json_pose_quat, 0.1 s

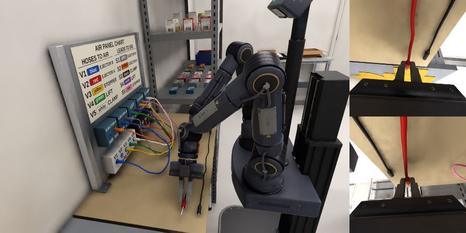R 342 -155 895, 3 -70 -71, 100 3 1, 13. L 339 368 895, 2 57 -82, -100 2 -1, 13. Base. Camera 212 873 1441, 24 -88 -42, -97 -23 -7
{"right": {"position": [0.342, -0.155, 0.895], "rotation": [0.276, 0.644, 0.664, -0.261], "gripper": 0.013}, "left": {"position": [0.339, 0.368, 0.895], "rotation": [0.218, -0.670, 0.679, 0.206], "gripper": 0.013}, "base": [0.000, 0.000, 0.000]}

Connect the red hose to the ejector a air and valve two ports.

{"right": {"position": [0.343, -0.131, 0.935], "rotation": [0.306, 0.593, 0.708, -0.232], "gripper": 0.000}, "left": {"position": [0.341, 0.369, 0.934], "rotation": [0.232, -0.625, 0.724, 0.176], "gripper": 0.000}}
